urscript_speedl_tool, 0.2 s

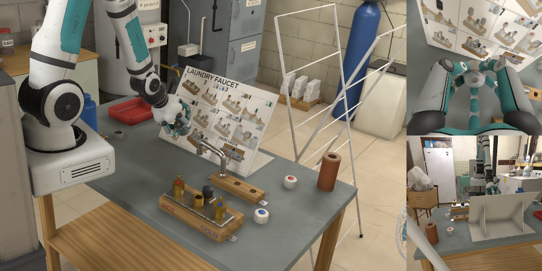R -41 607 1271, 40 76 51, 35 39 -85, 40, tips 0 -27 146, 27 -9 147, 17 23 146, -16 23 146, -26 -9 147. Base. Camera 1609, 3 45 89, 100 -6 0

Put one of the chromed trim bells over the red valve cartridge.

speedl(in_tool([0.050, 0.146, -0.109, -0.47, -0.35, 0.23]), a=5)
rq_move(214)
set_thumb([0.000, 0.000, 0.000])
set_index([0.000, 0.000, 0.000])
set_middle([0.000, 0.000, 0.000])
set_ring([0.000, 0.000, 0.000])
set_little([0.000, 0.000, 0.000])
set_base([0.000, 0.000, 0.00])
